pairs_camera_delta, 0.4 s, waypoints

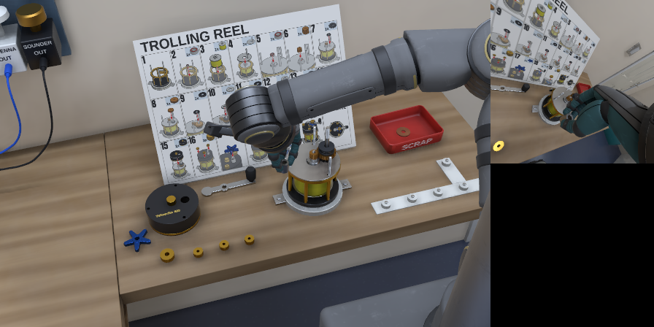R 63 -2 931, 5 71 71, 51 -63 59, 8, tips 13 29 104, 20 48 105, 5 50 105. Base. Camera 1658, -6 -71 -70

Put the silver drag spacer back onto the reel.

position x=+83 y=-83 z=+53 rotation rx=+0.0 ry=+0.1 rz=-0.1 grip=-8 thumb thumb_x=+1 thumb_y=+11 thumb_z=-3 index index_x=-1 index_y=-6 index_z=-2 middle middle_x=+0 middle_y=-6 middle_z=-2 | base forward=+0 left=+0 turn_left=+0.0
